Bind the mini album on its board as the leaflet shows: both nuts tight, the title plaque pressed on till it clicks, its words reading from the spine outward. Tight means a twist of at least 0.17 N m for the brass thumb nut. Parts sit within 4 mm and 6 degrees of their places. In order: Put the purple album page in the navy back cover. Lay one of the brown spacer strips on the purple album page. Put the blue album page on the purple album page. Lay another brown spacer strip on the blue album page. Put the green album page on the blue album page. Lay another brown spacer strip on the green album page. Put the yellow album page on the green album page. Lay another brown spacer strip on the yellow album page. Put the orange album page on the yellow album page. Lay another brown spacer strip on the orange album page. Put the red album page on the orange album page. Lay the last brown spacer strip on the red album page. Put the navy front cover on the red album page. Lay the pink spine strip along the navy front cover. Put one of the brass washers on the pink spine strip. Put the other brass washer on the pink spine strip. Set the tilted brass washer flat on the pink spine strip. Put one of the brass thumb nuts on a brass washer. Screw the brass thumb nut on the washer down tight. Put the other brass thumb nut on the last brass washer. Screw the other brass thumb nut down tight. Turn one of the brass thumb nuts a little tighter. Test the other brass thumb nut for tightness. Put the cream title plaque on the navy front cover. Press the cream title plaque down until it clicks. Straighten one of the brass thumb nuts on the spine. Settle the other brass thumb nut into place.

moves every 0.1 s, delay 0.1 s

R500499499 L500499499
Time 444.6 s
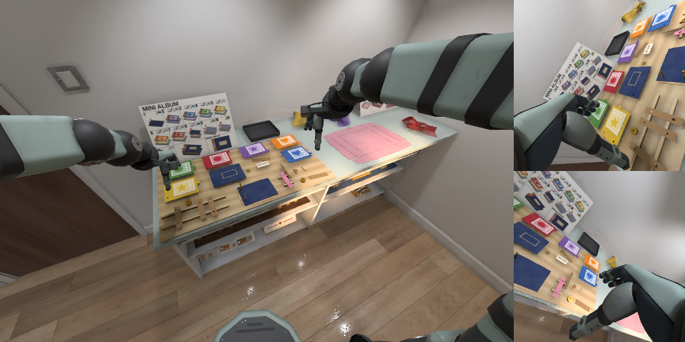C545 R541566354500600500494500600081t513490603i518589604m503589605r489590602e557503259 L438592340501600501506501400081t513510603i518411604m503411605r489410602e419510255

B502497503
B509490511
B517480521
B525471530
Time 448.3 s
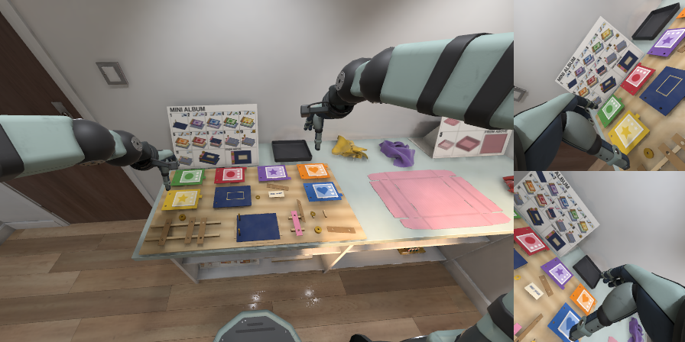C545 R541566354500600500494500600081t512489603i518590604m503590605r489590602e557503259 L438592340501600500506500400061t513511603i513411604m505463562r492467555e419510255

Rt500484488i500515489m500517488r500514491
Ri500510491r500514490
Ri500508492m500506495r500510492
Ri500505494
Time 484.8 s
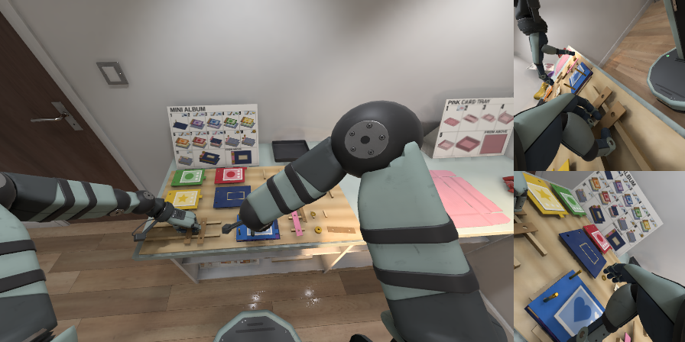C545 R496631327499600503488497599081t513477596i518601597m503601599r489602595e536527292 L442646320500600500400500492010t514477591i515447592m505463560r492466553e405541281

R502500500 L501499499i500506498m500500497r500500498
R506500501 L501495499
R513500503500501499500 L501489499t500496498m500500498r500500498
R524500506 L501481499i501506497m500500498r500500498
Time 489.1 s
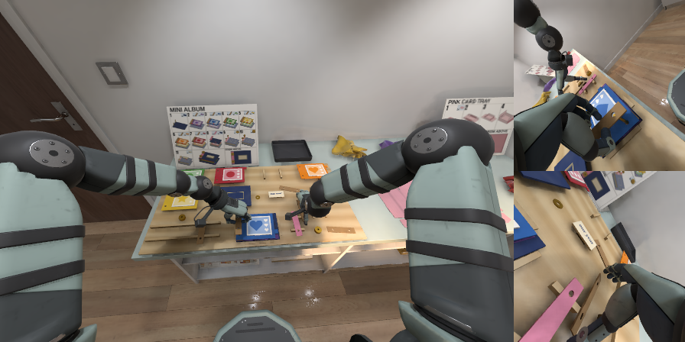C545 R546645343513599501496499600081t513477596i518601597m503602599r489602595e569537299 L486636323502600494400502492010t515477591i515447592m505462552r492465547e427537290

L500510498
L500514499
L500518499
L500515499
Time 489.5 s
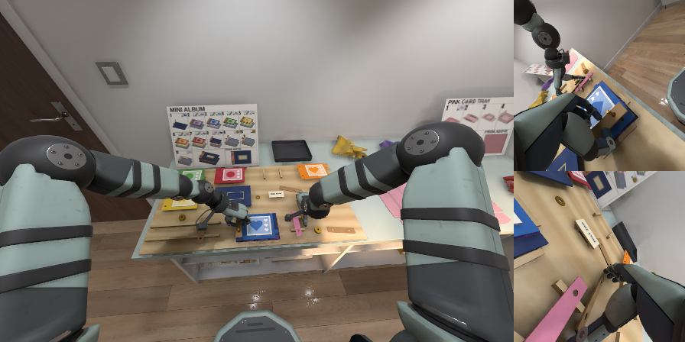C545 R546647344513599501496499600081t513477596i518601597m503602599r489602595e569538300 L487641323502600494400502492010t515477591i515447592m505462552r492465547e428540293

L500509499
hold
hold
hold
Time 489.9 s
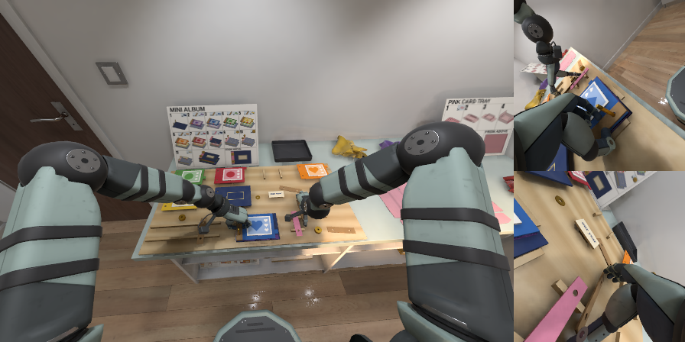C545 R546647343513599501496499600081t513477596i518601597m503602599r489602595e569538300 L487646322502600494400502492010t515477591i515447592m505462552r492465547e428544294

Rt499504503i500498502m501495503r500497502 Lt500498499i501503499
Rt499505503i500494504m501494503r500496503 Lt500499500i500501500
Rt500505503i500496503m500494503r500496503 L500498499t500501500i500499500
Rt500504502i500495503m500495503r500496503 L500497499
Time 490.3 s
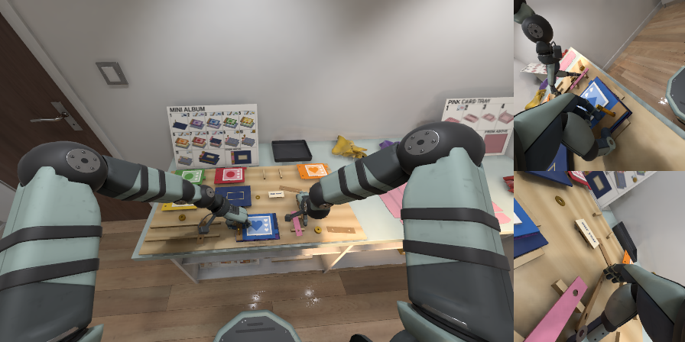C545 R546647343513599501496499600081t512480598i518599598m503598601r489600596e569538300 L487646323502600494400502491010t515477591i515447592m505462552r492465547e428544294

Ri500495503r500495503 L500493499t500502500i500498500
Rm500497502 L500487499t499504500i499495500m500501504r500501503
Rt500499499i500499500m500499500r500494503 L500479499t499506500i499492499m500502506r500501504
Rt501504501i500498500m500498500 L500473499t499504499i499494499m500502506r500501505
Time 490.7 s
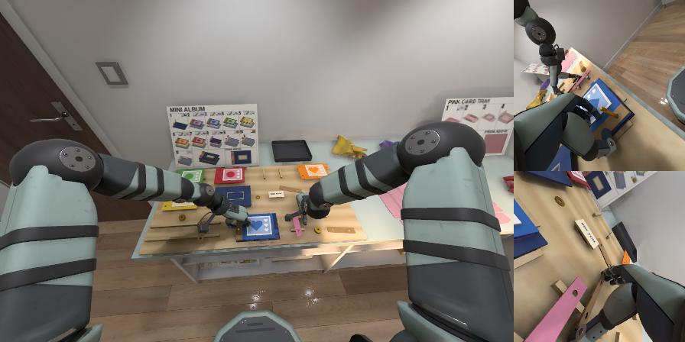C545 R546647344513599501496499600081t512482600i518595601m503595603r489595599e569538300 L487644323502600494400502491012t515478591i515446592m505462552r492465547e428541293

Rt501506502 L500476499m500500505r500501505
Ri500496501m500496501 L500484499m500499504r500501504
Rt500505502i499494503m500496502r500498501 L500492499m500499503r500500503
Rm500495501
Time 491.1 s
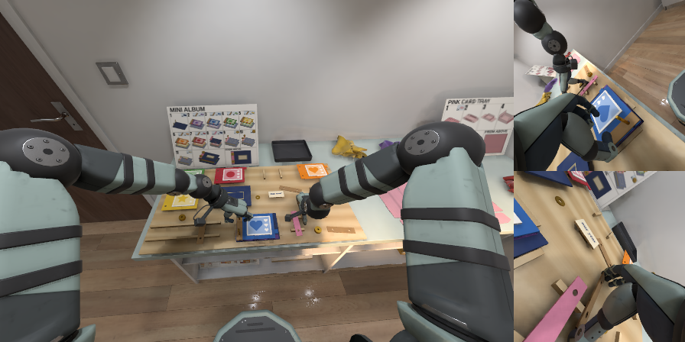C545 R546647344513599501496499600081t513485600i518595600m503594603r489590602e569538300 L487633323502600494400502492019t514483590i514439591m505464560r492466554e427535289

Ri499493503m500495501r500498500 Lm500500501
Rm500496501
hold
hold
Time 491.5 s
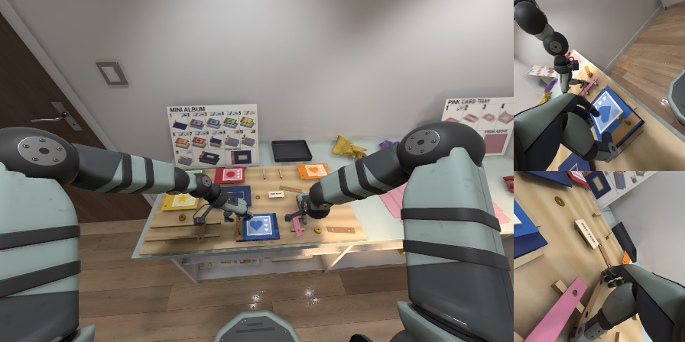C545 R546647344513599502496499600081t512485601i517595601m503593603r489588602e569538300 L487633323502600494400502492019t514483590i514439591m505463562r492466555e427535289

Lt500503504i499494503m500499504r500500501
Lt500516511i500478506m499490521r499499513
Lt500531510i502461502m498461534r497479536
Lt499541498i503461496m498434526r496448540
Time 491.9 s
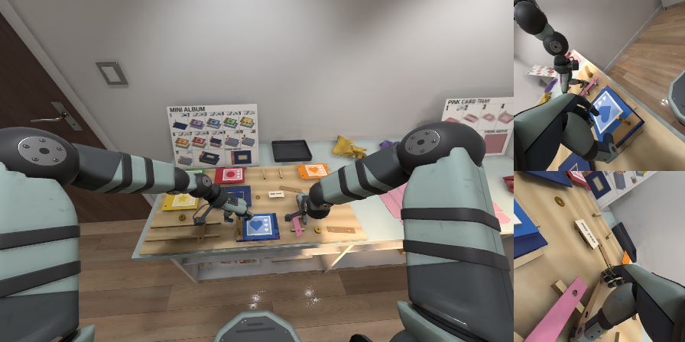C545 R546647344513599502496499600081t512485601i517595601m503593603r489588602e569538300 L487633323502600494400502492027t514487595i513432595m505462568r492466558e427535289

Lt498534490i504474493m499435508r497425519
Lt499520488i503487494r500440499
Lt500507493
Lt501503496r501490494
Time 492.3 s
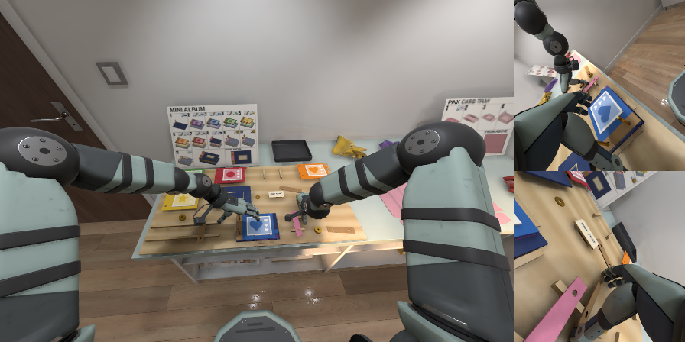C545 R546647344513599502496499600081t512485601i517595601m503593603r489588602e569538300 L487633323502600494400502492081t512529592i517393591m503394593r488399594e427535289

R500500499 L499499500t500499501i500501501m500502502r501502502
R502500501 L496499503500497500500t500496504i500504504m500505504r500505504
R505499503 L491500508500494500500
R505500506 L484500516501488500500t500496503i500505504m500505504r500504503
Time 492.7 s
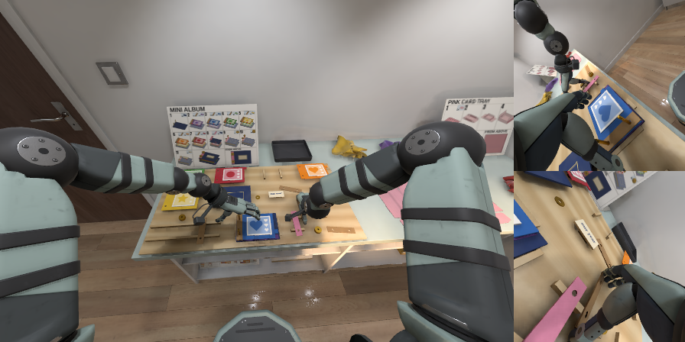C545 R547647344513599502496499600081t512485601i517595601m503592603r489588602e569538300 L486633323502600494401502490081t513529591i517392591m503392593r490393591e427535289

R504500509 L476501523501483501500i500504503e484506497
R503500509i500493503m501500500 L469501530501478501500t500498501
R502501508 L465501534501475501500t500498501
L464501535501475501500t500500499i500502501m500501501
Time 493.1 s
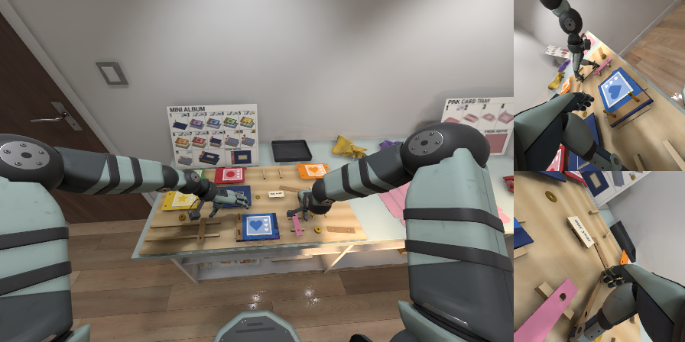C545 R548646348513599501496499600081t513485601i518595601m503591604r489588602e571538300 L476633334503600496406501466081t513526594i517397596m503397597r489397594e420536288

L464501535501475501500t500497502i500504502m500503501
L465501535501474501500t500499501i501500500m500501500
L465501535501474501500t500501500i500501500
L465500536501475501500t500498501i500502501m500501500
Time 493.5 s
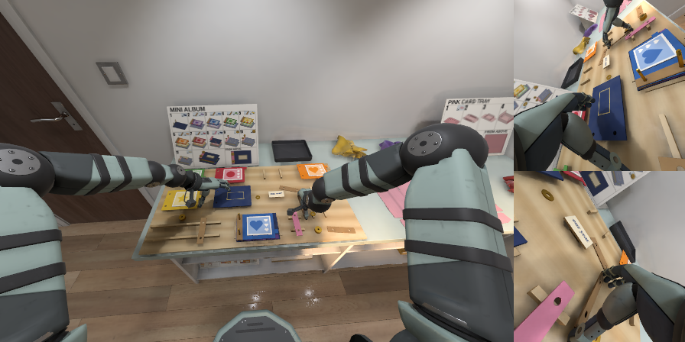C545 R549646349513599502496499600081t513486601i518595602m503591604r489588602e571539300 L460634350503600497426500432081t513524595i517400597m503399598r490397594e416539287

L464500536501474501500t500496502i500503502
L465500535502474501500
L466501534502475502500t500501500i500497499m500498500
L466501535501475502500t500503499
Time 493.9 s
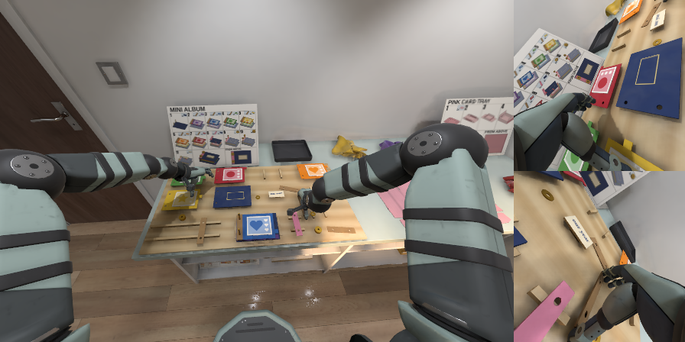C545 R549646349513599502496499600081t513486601i518595602m503591604r489588602e571539300 L446634364503600499454500411081t513521597i518401598m503399598r489397594e416544289

L467500533501476501500i500497498
L474500527501480501500
R500500499 L480499520501485501500
L487499514501490501500
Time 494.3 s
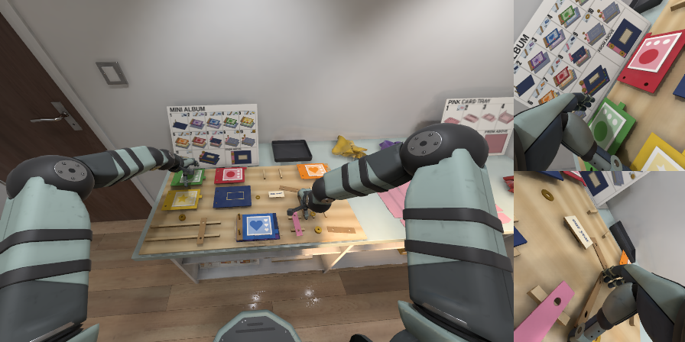C545 R549646349513599502496499600081t513486601i518595602m503591604r489588602e571539300 L429635381501600501493501400081t513523596i518398596m503397598r490397594e420551294

L491499509501493501500
L494499505501495500500
L496499503501497500500
L498500501
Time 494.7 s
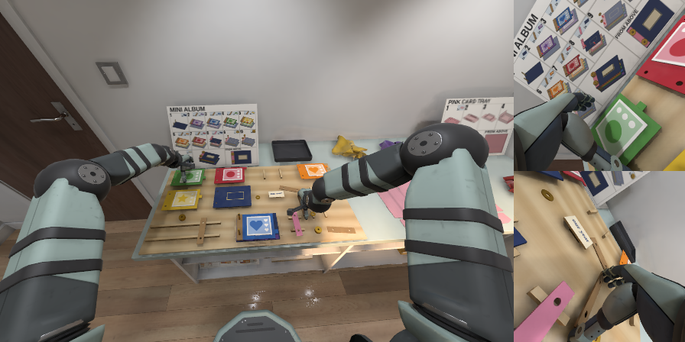C545 R549646349513599502496499600081t513486601i518595602m503591604r489588602e571539300 L425635386500600502505502400081t513524596i518398596m503397598r490397594e423554296

L499500500500499501500
L499499500
hold
hold
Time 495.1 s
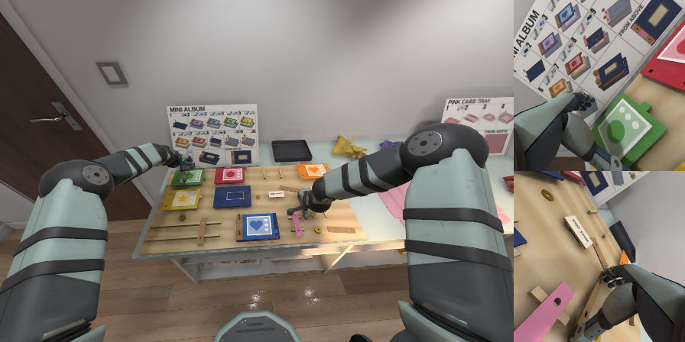C545 R549646349513599502496499600081t513486601i518595602m503591604r489588602e571539300 L424635387500600502507502400081t513524596i518398596m503397598r490397594e423555297

hold
hold
hold
L501499499
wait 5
Rt499503501i499492503
hold
hold
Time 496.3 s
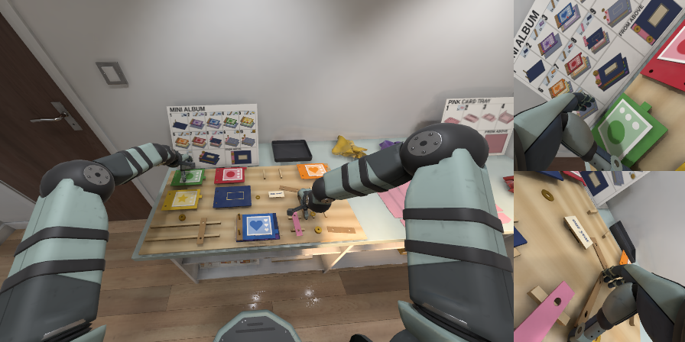C545 R549646349513599502496499600081t512486601i518595602m503591604r489588602e571539300 L424635387500600502507502400081t513524596i518398596m503397598r490397594e423555297

hold
Rt500502500i499496501 L500504499500499500500
Rt501500500i500501500 L499511500
Rt500499500m500501500r500501500 L499518500
